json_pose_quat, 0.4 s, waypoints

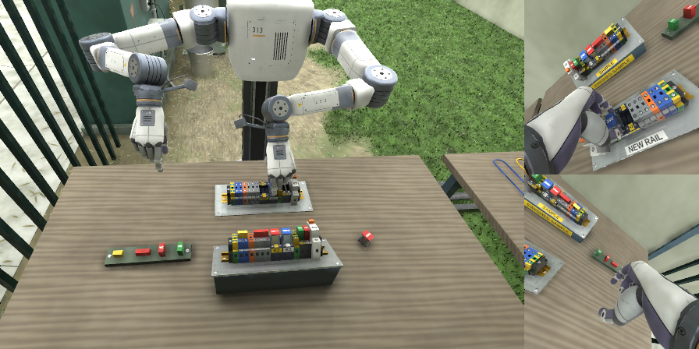R 561 -334 152, 0 0 -100, 100 -5 0, 35, tips 15 12 124, 15 81 125, 6 44 74, -10 40 66, -21 39 60. L 592 -35 58, 0 1 -100, -100 -4 0, 18, tips 15 -24 124, 15 -68 125, 6 -45 63, -10 -43 56, -22 -41 51. Base. Camera 1140 -158 693, -68 11 -72, 10 99 5
{"right": {"position": [0.561, -0.334, 0.152], "rotation": [0.002, -0.726, -0.688, -0.001], "gripper": 0.035, "thumb": [0.015, 0.012, 0.124], "index": [0.015, 0.081, 0.125], "middle": [0.006, 0.044, 0.074], "ring": [-0.010, 0.040, 0.066], "little": [-0.021, 0.039, 0.060]}, "left": {"position": [0.592, -0.035, 0.058], "rotation": [0.002, -0.721, 0.692, 0.003], "gripper": 0.018, "thumb": [0.015, -0.024, 0.124], "index": [0.015, -0.068, 0.125], "middle": [0.006, -0.045, 0.063], "ring": [-0.010, -0.043, 0.056], "little": [-0.022, -0.041, 0.051]}, "base": [0.000, 0.000, 0.000]}

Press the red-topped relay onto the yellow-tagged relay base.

{"right": {"position": [0.560, -0.334, 0.153], "middle": [0.006, 0.044, 0.073]}, "left": {"position": [0.602, -0.021, 0.094], "rotation": [0.002, -0.733, 0.680, 0.003], "gripper": 0.031, "thumb": [0.015, -0.014, 0.124], "index": [0.015, -0.079, 0.125], "middle": [0.006, -0.043, 0.072], "ring": [-0.010, -0.041, 0.063], "little": [-0.021, -0.039, 0.057]}}
